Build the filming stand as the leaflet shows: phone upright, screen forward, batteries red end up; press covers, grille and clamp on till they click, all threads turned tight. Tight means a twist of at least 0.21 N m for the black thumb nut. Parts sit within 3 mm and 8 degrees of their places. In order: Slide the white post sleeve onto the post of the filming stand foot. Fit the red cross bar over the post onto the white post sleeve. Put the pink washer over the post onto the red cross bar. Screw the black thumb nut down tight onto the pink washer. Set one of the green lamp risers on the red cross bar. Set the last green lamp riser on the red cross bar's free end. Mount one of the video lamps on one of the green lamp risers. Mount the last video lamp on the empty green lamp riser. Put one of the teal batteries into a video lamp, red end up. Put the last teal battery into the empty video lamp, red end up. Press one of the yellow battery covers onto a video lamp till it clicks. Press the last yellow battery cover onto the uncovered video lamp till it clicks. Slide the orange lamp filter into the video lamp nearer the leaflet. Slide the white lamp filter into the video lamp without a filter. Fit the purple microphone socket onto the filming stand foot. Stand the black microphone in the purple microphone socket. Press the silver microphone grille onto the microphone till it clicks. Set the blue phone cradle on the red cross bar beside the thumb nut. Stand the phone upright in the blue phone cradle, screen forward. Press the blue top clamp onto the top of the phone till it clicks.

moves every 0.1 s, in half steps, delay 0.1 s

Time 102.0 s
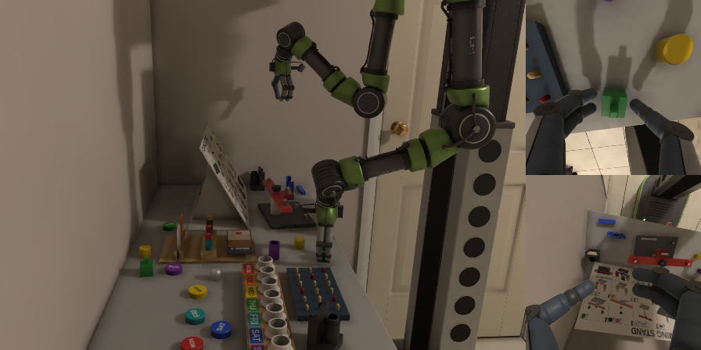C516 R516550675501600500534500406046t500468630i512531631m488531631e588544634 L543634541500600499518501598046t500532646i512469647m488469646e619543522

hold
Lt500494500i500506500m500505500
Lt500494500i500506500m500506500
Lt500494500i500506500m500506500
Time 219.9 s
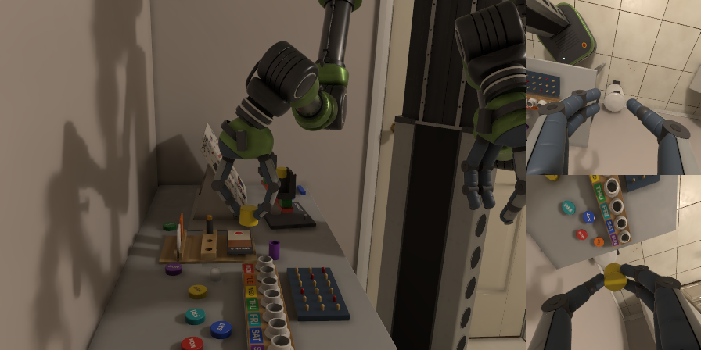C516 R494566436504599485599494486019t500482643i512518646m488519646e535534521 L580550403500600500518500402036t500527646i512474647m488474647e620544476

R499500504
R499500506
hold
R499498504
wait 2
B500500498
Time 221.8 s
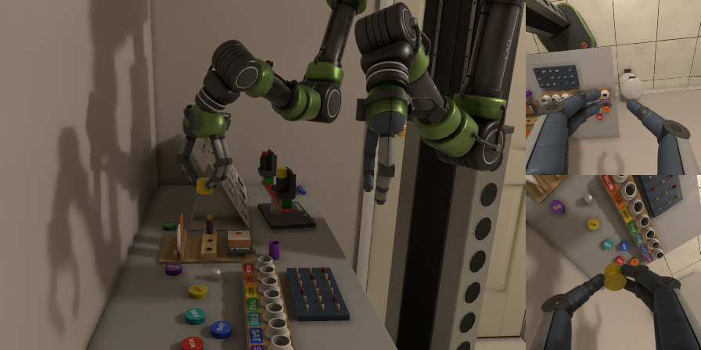C516 R469566480500599485590494457019t500482643i512518646m488519646e534534549 L541550422500600501487501401036t500527646i512474647m488474647e601544480

B492492424
B491492421
B491492420
B491491419
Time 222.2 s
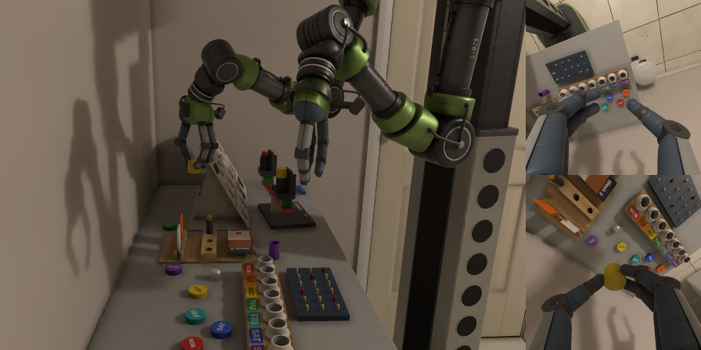C516 R460566517496599485578493437019t500482643i512518646m488518646e539534569 L516550444500600500464500407036t500527646i512474647m488474647e589544486

B490491417
B490491417
B491492418
B491492420
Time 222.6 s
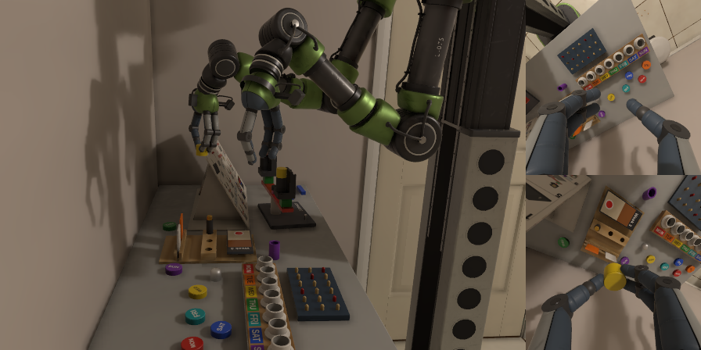C516 R460566559493599486559493420019t500482643i512518646m488518646e550534589 L497550474500600500442500419036t500527646i512474647m488474647e577544497

B491492422
B491492425
B492492428
B492492431
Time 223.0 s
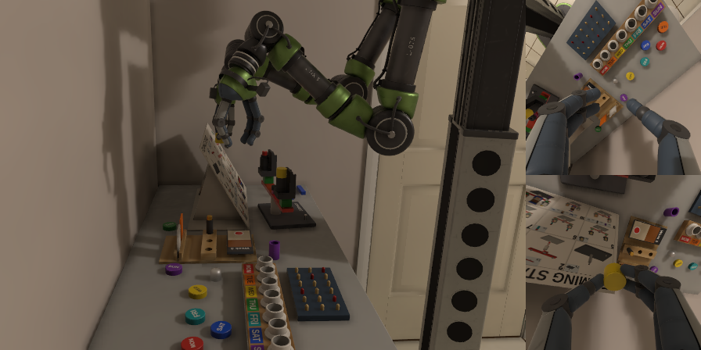C516 R470566597490599488539493408019t500482643i512518646m488518646e564534605 L485550506500600500424500435036t500527646i512474647m488474647e569544509

B493493436
B493494441
B494495447
B495495452
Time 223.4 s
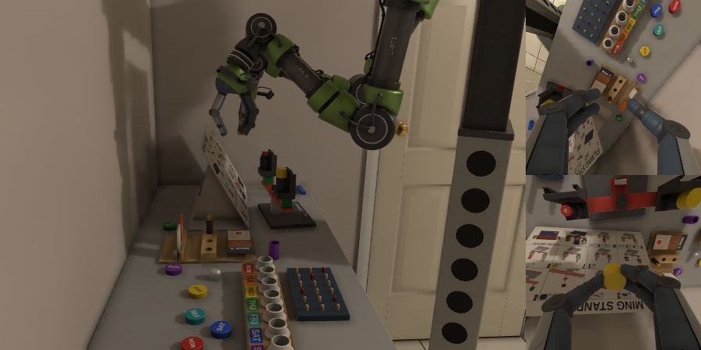C516 R486566627487599491519493402019t500482643i512518646m488518646e579534616 L482550535500600500413500451036t500527646i512474647m488474647e564544520

B496495459
B496496465
B497497472
B498498479
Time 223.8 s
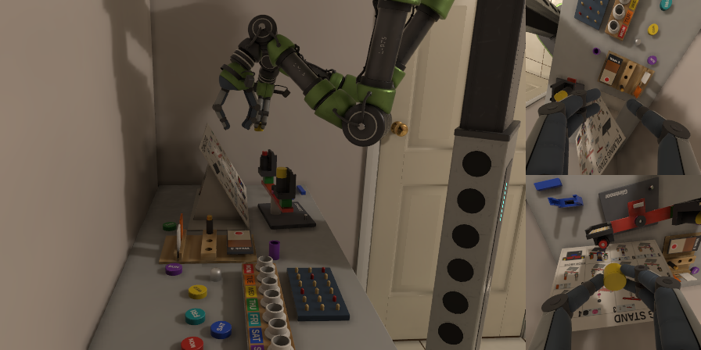C516 R498566644486599493507493400019t500482643i512518646m488518646e590534621 L483550553500600500407500463036t500527646i512474647m488474647e562544528

Rt500531485i500469483 B498499487
hold
hold
hold
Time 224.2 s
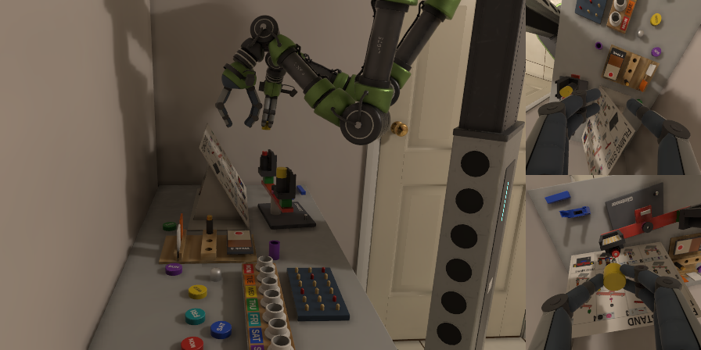C516 R503566649486599493502493400019t500481644i512517646m488518646e594534622 L484550559500600500406500467036t500527646i512474647m488474647e562544531

hold
Rt500533483i500470485
hold
hold
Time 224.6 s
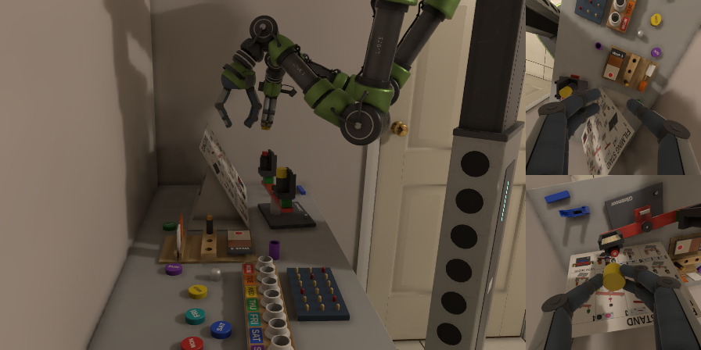C516 R503566649486599493502494400019t500480644i512517645m488517645e593534622 L484550559500600500406500467036t500527646i512474647m488474647e562544530

hold
hold
R502514498
R501532496
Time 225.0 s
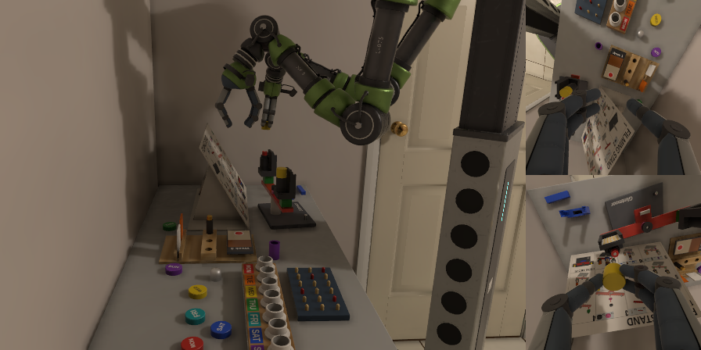C516 R503566649486599493502494400019t500480644i512517645m488517645e593534622 L484550559500600500406500467036t500527646i512474647m488474647e562544530

R499552494500498500500
R497564493
R499562494
R501552494
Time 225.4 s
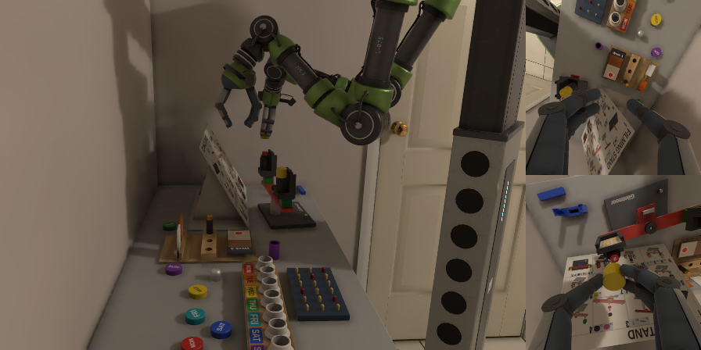C516 R502575648486599493503494400019t500480644i512517645m488517645e595535621 L484550559500600500406500467036t500527646i512474647m488474647e562544530

R503532496
hold
R502502500
hold
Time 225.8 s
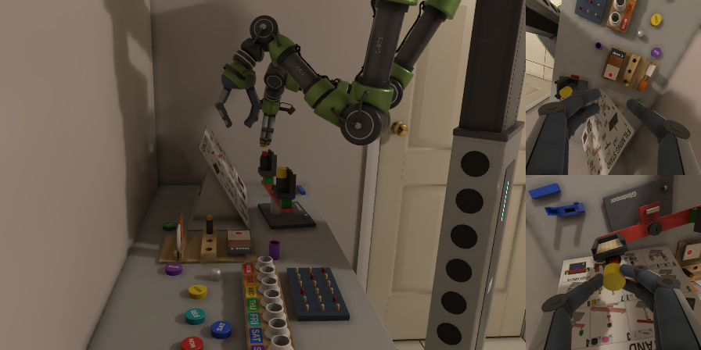C516 R502581647486599493503494400019t500480644i512517645m488517645e596535621 L484550559500600500406500467036t500527646i512474647m488474647e562544530

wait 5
R502500498502498500500
R503502496504498499500
R503504492507500497500
R503506492509500495500
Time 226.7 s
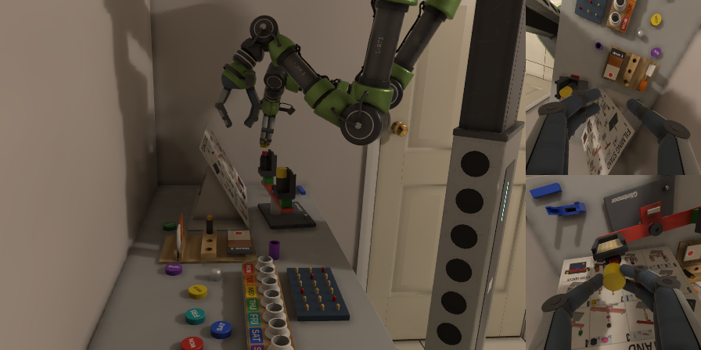C516 R502581647487599495504495400019t500480644i512517645m488517645e596535621 L484550559500600500406500467036t500527646i512474647m488474647e562544530

R503508492
R503510496
R502512498
R502512500
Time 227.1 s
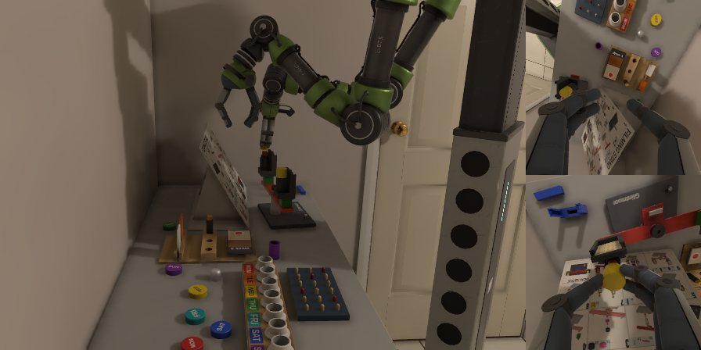C516 R502583646489599498504498400019t500480644i512517645m488517645e595535620 L484550559500600500406500467036t500527646i512474647m488474647e562544530

R502512500
R502510500
R504512501
R504512501
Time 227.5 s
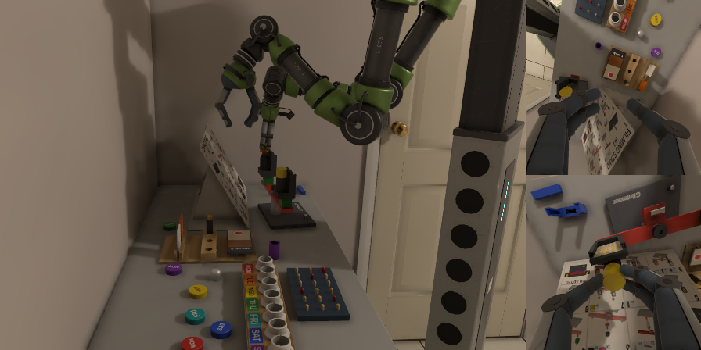C516 R502585646489599498504498400019t500480644i512517645m488517645e595535620 L484550559500600500406500467036t500527646i512474647m488474647e562544530

R504512501
R502512500
R502512498
R502512498
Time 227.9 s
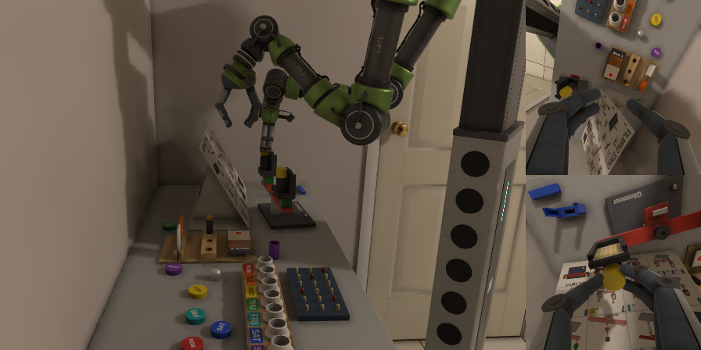C516 R502588646489599498504498400019t500480644i512517645m488517645e595535620 L484550559500600500406500467036t500527646i512474647m488474647e562544530

R502510500
R502512500
R502508500
hold
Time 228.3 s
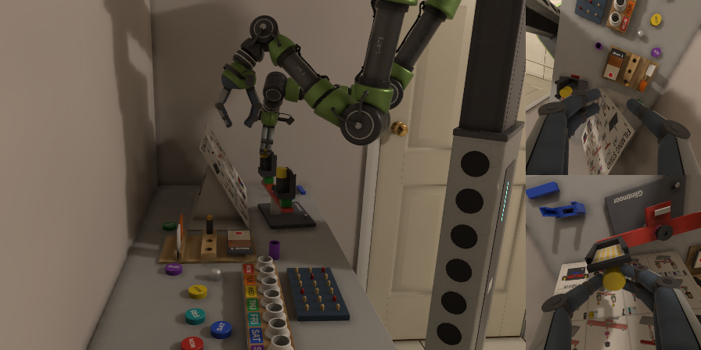C516 R502590646489599498504498400019t500480644i512517645m488517645e595535620 L484550559500600500406500467036t500527646i512474647m488474647e562544530

hold
R504506501
R504510501
R504514501
R504518499
R504522499
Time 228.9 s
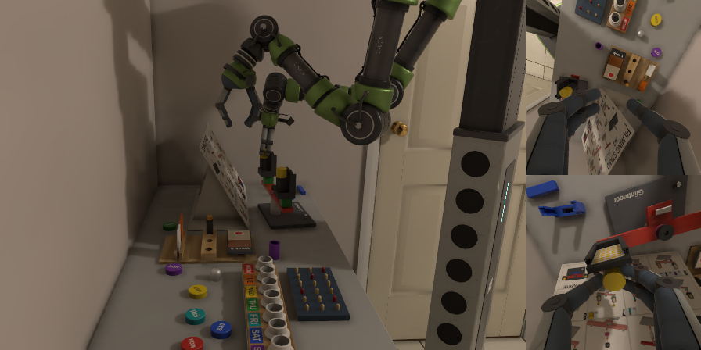C516 R502590646488599498504499400019t500480644i512517645m488517645e595535620 L484550559500600500406500467036t500527646i512474647m488474647e562544530

R504526499500500498500
R506530501
R506532499t500535479i500472487m500473487
R508532499
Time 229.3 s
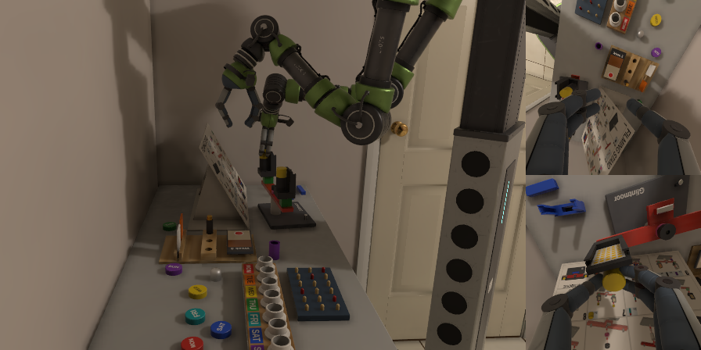C516 R502591646488599499504499400019t500480644i512516645m488517645e595535620 L484550559500600500406500467036t500527646i512474647m488474647e562544531

R508530499
R508520499
R508510499t500534481
R508502499
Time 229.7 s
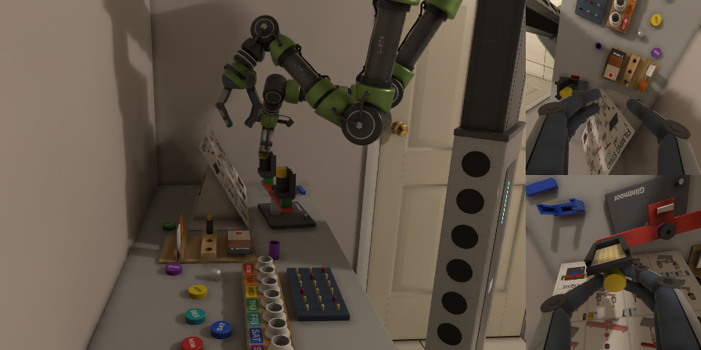C516 R502591646488599499504499400019t500481643i512517645m488518645e595535620 L484550559500600500406500467036t500527646i512474647m488474647e562544531

R506496499
R506496499
hold
hold
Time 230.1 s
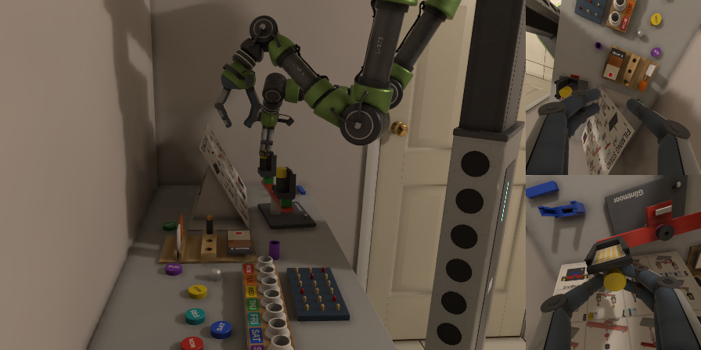C516 R502591646489599498504498400019t500481643i512517645m488518645e595535620 L483550559500600500406500467036t500527646i512474647m488474647e562544531

hold
hold
Rt500526487i500477490m500478491 L494512501t500496500i500505500m500505500
R502496502t500509497i500492498m500492498 L484526501t500495500
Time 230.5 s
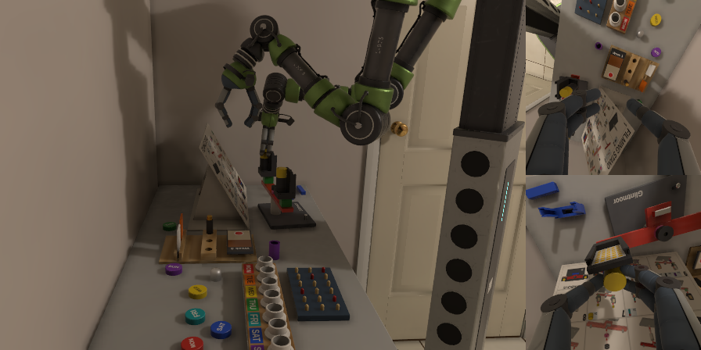C516 R502591646489599498504499400019t500481643i512517646m488518645e595535620 L484550559500600500406500467036t500527646i512474647m488474647e562544530

R502482500t500499500i500501500m500501500 L469542503500502500500t500495500i500505500m500505500
R504466503t500498500i500502500m500502500 L457556503500504500500t500495500i500505500m500506500
R513446506500498500500t500498500i500503500m500503500 L441572505500508500500t500499500i500501500m500501500
R530434515500496498500t500498500 L426584504500510502500t500495499i500504499m500504499
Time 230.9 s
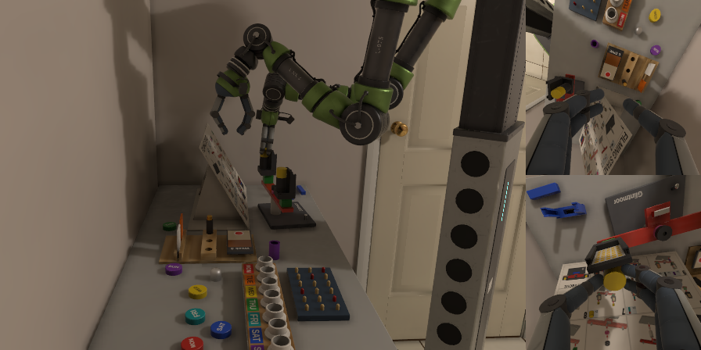C516 R502588646489599498504499400024t500479644i512520646m488520646e595535620 L479557559501600500405501468025t500522645i512480647m488479647e562544531

R556426529501492496500 L414594506500514502500t500497500i500503500m500502500
R580424543501488492500i500504500m500503500 L408602505502516502500t500494499i500505499m500505499
R602424555502484490500t500498501 L406608507502520502500t500501500i500499500m500500501
R613426563504482490500t500497501m500503500 L408612507502520502500t500501500i500499500m500500501
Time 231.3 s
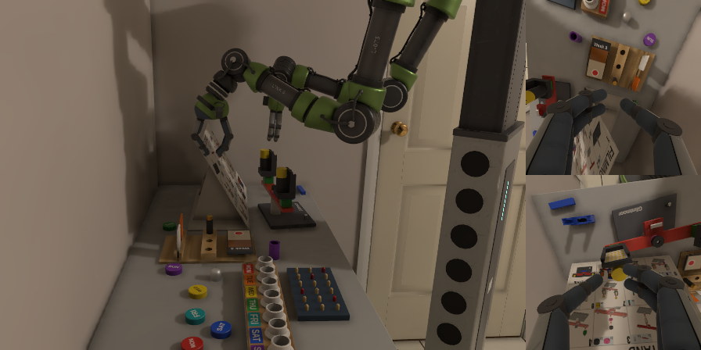C516 R510576651491600498508499400028t500477644i512522646m488522646e601537621 L464573560501600500403501475017t500517645i512483646m488483646e556543532

R621428566504484490500t500497501i500502500 L418612507500520502500i500499500m500499500
R621432566503484492500t500498501 L430608505499518504500
R619434564501486492500m500501501 L449598504501514504500
R612438559501488492500 L465586502502510502500
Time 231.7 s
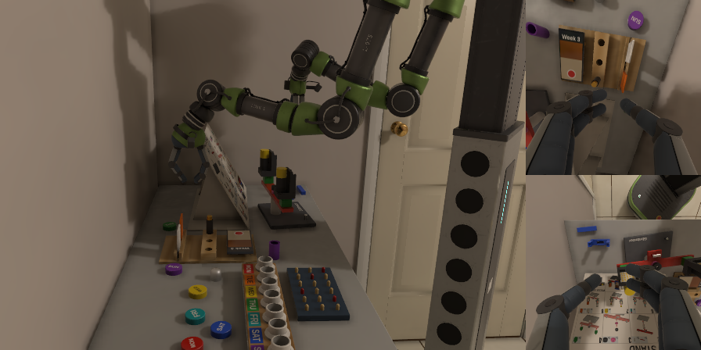C516 R531563662496600499518500402034t500474645i512525646m488525646e612541622 L449593561501600500401501487018t500518645i512483646m488483647e547541534

R599444551501492494500 L480570501
R582454544503494496500 L492552501
R563464535 L498530500
R547472524
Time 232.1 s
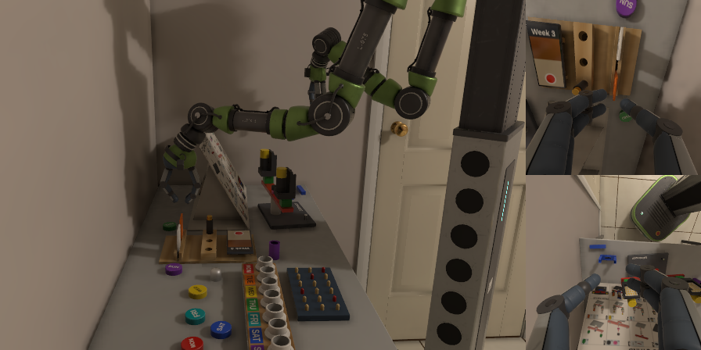C516 R548553671499600499524500403035t500473645i512525646m488526647e619543623 L444606562501600500400501491018t500518645i512483646m488483646e542539535

R528482513500500498500 L502502498500500502500
R513490506
hold
hold
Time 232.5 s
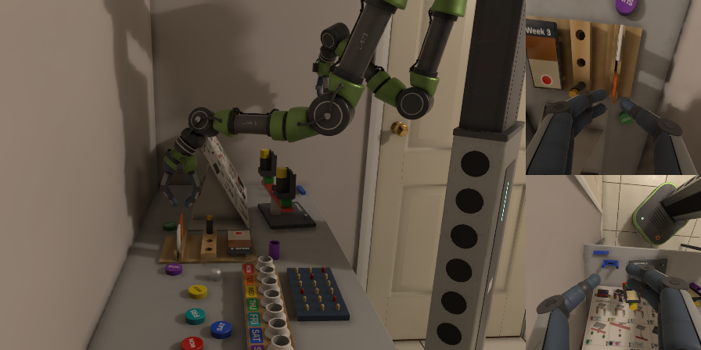C516 R554550675500600500525500403035t500473645i512525646m488526647e621543623 L444608562500600500400500491018t500518645i512483646m488483646e542539535

hold
R502500498 L502498500
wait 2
R502500498 L502496502
hold
